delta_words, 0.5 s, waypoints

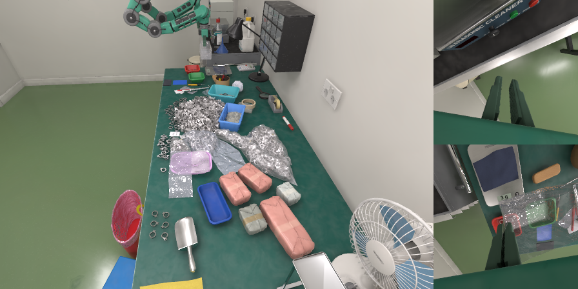R -90 623 1921, 0 100 0, 12 0 -99, 1. L -167 643 2531, 8 99 11, -55 14 -82, 16. Base. Camera 840, 1 65 76, 100 -1 0

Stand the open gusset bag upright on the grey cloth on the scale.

R right 108 down 95 away 53 ccw 4 close 1 L right 0 B500500500
